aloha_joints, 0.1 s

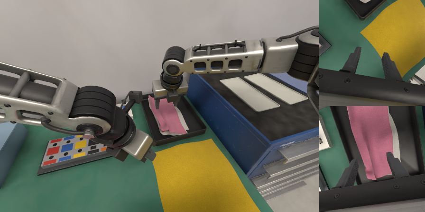R joints 97 44 -105 98 78 -71 -116, 523 -205 107, 30 -3 -95, -11 -99 0, 62. L joints 114 11 -116 117 -93 43 52, 342 -66 124, 15 -35 -92, -83 -55 8, 46. Torso joints 403. Base. Head -20 40. Camera 120 -29 466, 72 -26 -64, -34 -94 0
[1.994, 0.199, -2.026, 2.050, -1.621, 0.750, 0.906, 0.42, 1.697, 0.763, -1.841, 1.718, 1.355, -1.233, -2.022, 0.56, 0.403, 0.000, 0.000, 0.000, -0.350, 0.698]

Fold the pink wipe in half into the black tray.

[1.985, 0.204, -2.016, 2.070, -1.603, 0.745, 0.777, 0.42, 1.685, 0.777, -1.845, 1.739, 1.361, -1.235, -2.030, 0.56, 0.403, 0.000, 0.000, 0.000, -0.350, 0.698]
